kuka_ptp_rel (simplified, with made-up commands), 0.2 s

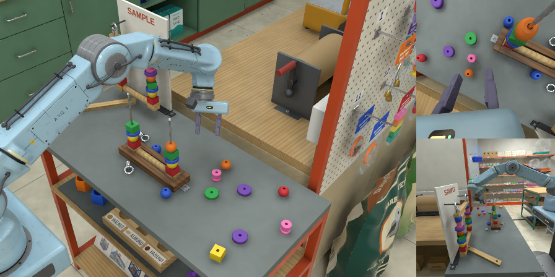R joints -1 60 -8 59 -44 102 -69, 653 -87 152, -40 -30 -86, -60 80 0, 44. Torso joints 577. Camera -66 -765 963, 57 51 -65, 68 -73 2

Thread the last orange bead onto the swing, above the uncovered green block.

PTP_REL {A1 0.46, A2 2.06, A3 0.98, A4 -1.38, A5 -1.47, A6 -4.66, A7 -4.16}
